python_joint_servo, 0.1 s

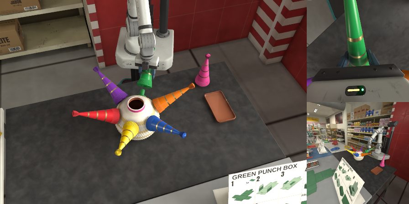R joints -15 0 134 -1 43 -156, 388 84 191, 4 0 -100, 15 99 1, 53. Torso joints 458. Base. Camera 1399 169 1290, -61 -3 -79, -7 100 1
arm.servo_j([-0.258, 0.007, 2.345, -0.015, 0.750, -2.718])
arm.gripper.move(0.053)
torso.move(0.458)
base.move(0.000, 0.000, 0.000)

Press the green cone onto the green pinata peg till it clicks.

arm.servo_j([-0.251, 0.013, 2.344, -0.014, 0.745, -2.724])
arm.gripper.move(0.043)
